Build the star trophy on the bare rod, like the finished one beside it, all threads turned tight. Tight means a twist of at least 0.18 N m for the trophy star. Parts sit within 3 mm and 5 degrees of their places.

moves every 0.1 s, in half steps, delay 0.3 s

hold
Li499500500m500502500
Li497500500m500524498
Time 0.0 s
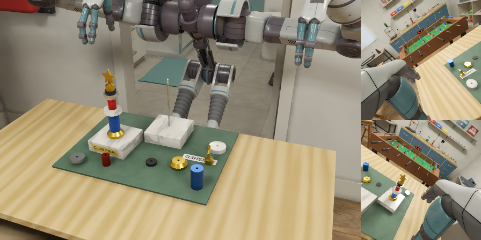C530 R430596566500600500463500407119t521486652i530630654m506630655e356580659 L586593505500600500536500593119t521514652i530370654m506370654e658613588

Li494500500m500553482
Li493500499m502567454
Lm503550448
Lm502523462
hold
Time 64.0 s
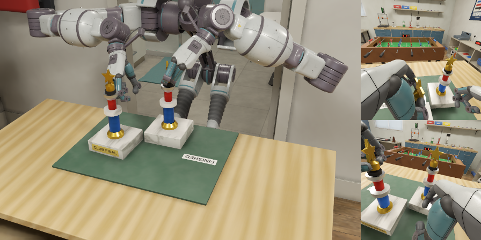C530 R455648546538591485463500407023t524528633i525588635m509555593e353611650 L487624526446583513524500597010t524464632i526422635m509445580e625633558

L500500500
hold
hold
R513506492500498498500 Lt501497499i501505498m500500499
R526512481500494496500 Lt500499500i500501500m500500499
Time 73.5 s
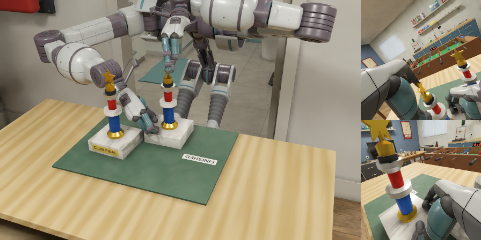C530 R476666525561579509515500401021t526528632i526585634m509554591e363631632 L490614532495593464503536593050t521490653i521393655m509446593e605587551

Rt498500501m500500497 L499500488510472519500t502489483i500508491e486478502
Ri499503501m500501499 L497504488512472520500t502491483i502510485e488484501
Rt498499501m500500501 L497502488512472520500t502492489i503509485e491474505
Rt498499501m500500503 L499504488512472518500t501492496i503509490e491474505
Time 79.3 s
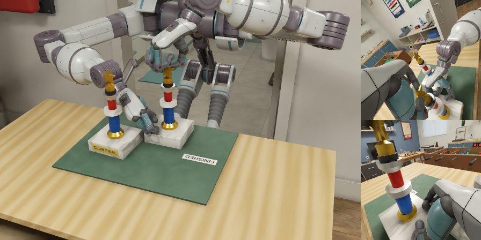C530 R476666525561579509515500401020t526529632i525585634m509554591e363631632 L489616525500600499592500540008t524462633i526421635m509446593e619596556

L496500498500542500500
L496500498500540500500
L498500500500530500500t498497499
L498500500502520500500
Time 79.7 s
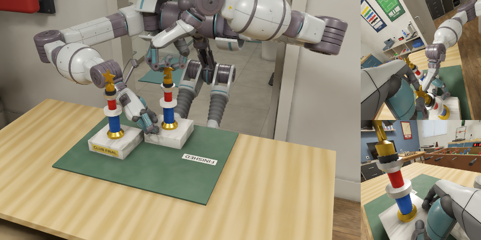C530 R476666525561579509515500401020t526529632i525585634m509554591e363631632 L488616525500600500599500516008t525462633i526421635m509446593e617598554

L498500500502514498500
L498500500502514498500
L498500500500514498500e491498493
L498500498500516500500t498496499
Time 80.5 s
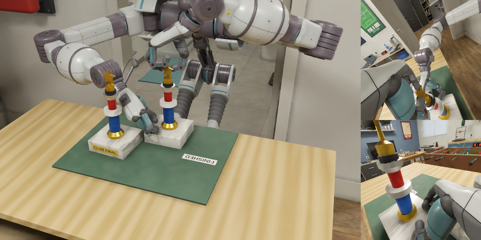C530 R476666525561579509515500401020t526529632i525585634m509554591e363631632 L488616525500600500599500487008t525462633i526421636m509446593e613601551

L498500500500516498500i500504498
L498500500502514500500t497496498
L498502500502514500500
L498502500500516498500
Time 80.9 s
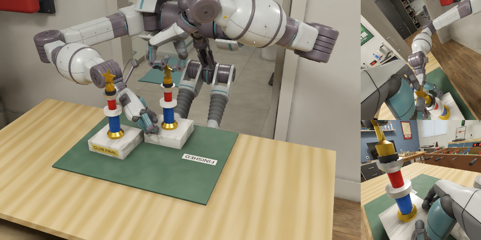C530 R476666525561579509515500401020t526529632i525585634m509554591e363631632 L488615525500600499595500470008t524462634i526421636m509446593e609602549

L498500500500526498500
L498500500500534498500
L498500500500540500500i501503497
L498500500500542500500t498495498e460498485
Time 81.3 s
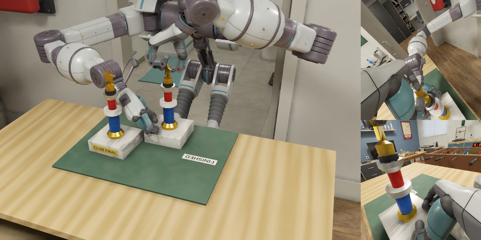C530 R476666525561579509515500401020t526529632i525585634m509554591e363631632 L488616525500600500592500460008t524462633i526422636m509446593e607603548

L498500500500542498500
L498498502500540498500i501504498
L498500502500532498500
L498500500500522498500
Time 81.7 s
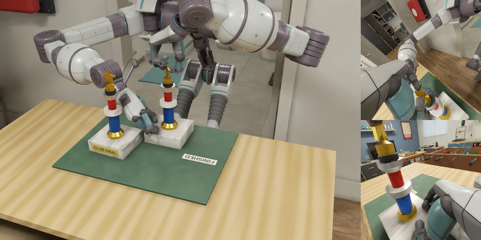C530 R476666525561579509515500401020t526529632i525585634m509554591e363631632 L488616525499600500578501438008t524462633i526421635m509446593e600604546

L498498500500516498500
L498498500500516498500i501505498
L498500500500516498500
L498500502500516498500t496495498
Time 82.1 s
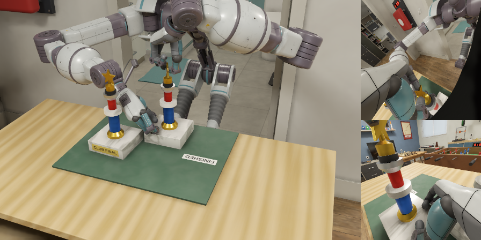C530 R476666525561579509515500401020t526529632i525585634m509554591e363631632 L487616525499600500565500424008t525462633i526421635m509446593e594605544

L498500500500514498500
L500500500500514498500e488492499
L500500500500514498500i501505498
R500502498 L500500498500498500500t495495498
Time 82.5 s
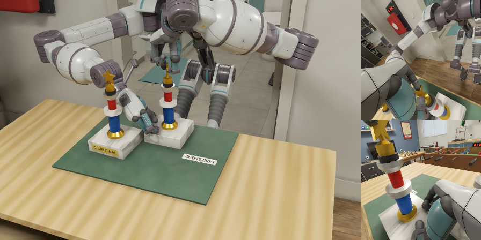C530 R476666525561579509515500401020t526529632i525585634m509554591e363631632 L487616525499600500558500418008t525462633i526421635m509446593e591605543

L498502498i501506498
R500502498
hold
hold
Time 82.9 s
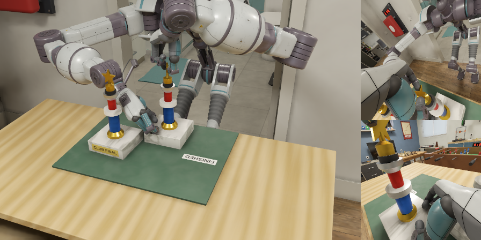C530 R476666525561579509515500401021t526529633i525586634m509554591e363630632 L487616525499600500556500417008t524462633i526422635m509446593e590604543

L498500500500486498500t496498498i500502498
R500502500 L498498500500472498500t496503500i500498498
R500498500 L498494500500466498500t496507500i499493498
R498490502 L498486500500468500500t497512499i498487499
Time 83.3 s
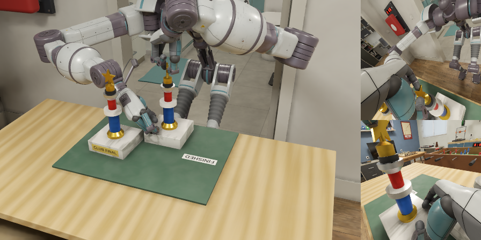C530 R476666525561579509515500401022t525528633i525587635m509554591e363630632 L487616525500600500559500420008t524462633i526422635m509446593e591604543

R495474509 L498470500500476500500t498513502i497485504
R489460523t500498500i500502500m500500502 L504456502500486500500t498515510i497488510
R480442548t499495501i499505501 L511454509500492500500t499512515i497492514
R470434569t497492507i498508506 L524464521500490500500t502510515i498490516
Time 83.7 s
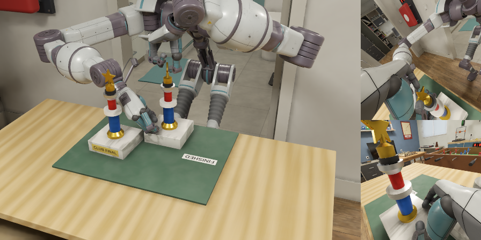C530 R476664525561579509515500401022t524528633i525588635m509554591e362629632 L487613525500600500575500434025t520473633i525410634m509446593e596603545

R458430582t496490513i497510512 L546474540500482500500t503510511e566488524
R446436582t497489516i497511517e456468583 L568480557500472500500t504510506i500489506e598492540
R432444580t499489513i498509513e456472593 L585484567500466500500t503510502i500489501e617498552
R422446575t502489507i500505506e460476600 L589484567500464500500t501511500i500488500e618502561
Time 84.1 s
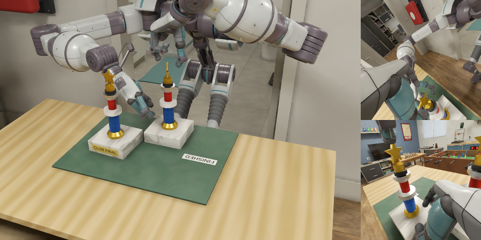C530 R472654535561579508514499401032t523522637i524595639m509554593e358626639 L490606528500600500579500439044t520486649i521397652m509446593e598601546

R419454573t502491503i500510502e466486599 L585488567502464500500t499508500e611504566
R423454567t502491501i501512501e470484595 L579490562502466500500e603504565
R437460555t500492500i500511500e481490574 L562492550502474500500
R457472541t499494500e487492555 L546496536502484500500
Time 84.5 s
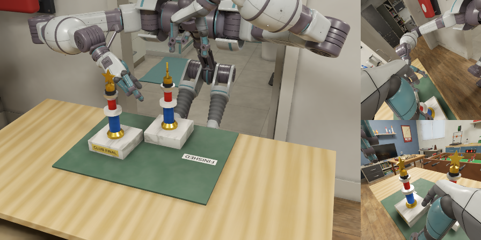C530 R458642551561579508514499401052t522508653i521606654m509554593e349620657 L506603540500600499591499459064t523499653i521384654m509446593e619600555

R477488521e495496528 L522500517
R489496505t499498500e499498508 L508500503
hold
hold
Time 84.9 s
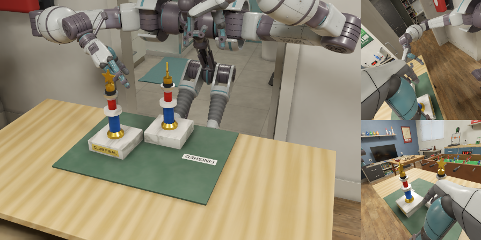C530 R447635562561579508514499401067t522499653i521618655m509554593e345618674 L518601550500600500597500475068t522502653i521382654m509446593e635600566

hold
hold
hold
L500498502
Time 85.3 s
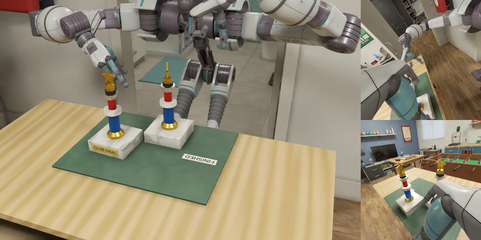C530 R447635562561579509515500401068t521498653i521618654m509554593e345618675 L518601550500600500597500474068t522502653i521382654m509446593e637600567

hold
hold
hold
hold
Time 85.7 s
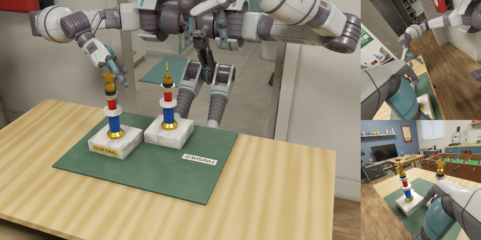C530 R447635562561579509515500401068t521498653i521618654m509554593e345618675 L518601550500600500597500474068t522502653i521382654m509446593e637600567

hold
hold
hold
hold
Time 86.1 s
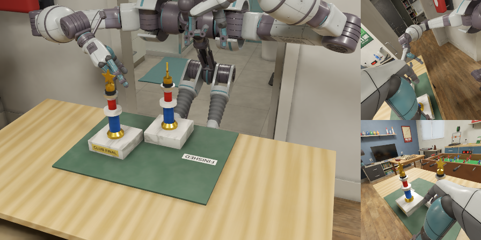C530 R447635562561579509515500401068t521498653i521618654m509554593e345618675 L518601550500600500597500474068t522502653i521382654m509446593e637600567

hold
hold
hold
hold
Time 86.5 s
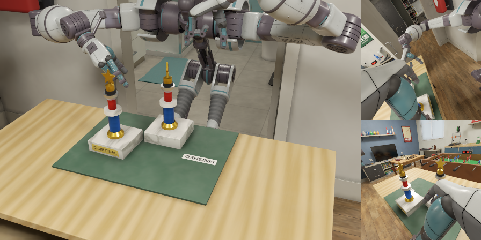C530 R447635562561579509515500401068t521498653i521618654m509554593e345618675 L518601550500600500597500474068t522502653i521382654m509446593e637600567

done
